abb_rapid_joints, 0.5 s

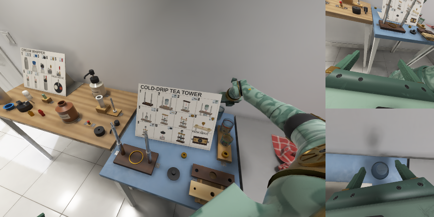R joints 24 59 -18 62 -144 61 3, 487 -655 120, 43 -25 -87, -50 -87 0, 84. L joints -14 44 -11 92 132 -54 98, 350 266 56, 44 -79 -43, -86 -50 5, 110. Torso joints 406. Base. Head -29 44. Camera 117 -40 667, 63 -35 -69, -49 -87 0
T_ROB_R: MoveAbsJ [24.5,59.2,-18.5,62.5,-143.6,61.0,2.7], vmax, fine, tool0;
T_ROB_R: g_MoveTo 84.0;
T_ROB_L: MoveAbsJ [-13.6,44.3,-10.8,91.8,132.1,-54.2,97.7], vmax, fine, tool0;
T_ROB_L: g_MoveTo 110.0;
Set_torso [405.6];
Set_base [0.0,0.0,0.0];
Set_head [-29.1,43.5];

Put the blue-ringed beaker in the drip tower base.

T_ROB_R: MoveAbsJ [25.4,56.1,-19.2,58.4,-144.3,57.9,2.3], vmax, fine, tool0;
T_ROB_L: MoveAbsJ [-13.5,44.2,-10.8,91.7,132.1,-54.3,97.7], vmax, fine, tool0;
Set_base [0.1,0.1,0.0];
Set_head [-29.0,43.5];
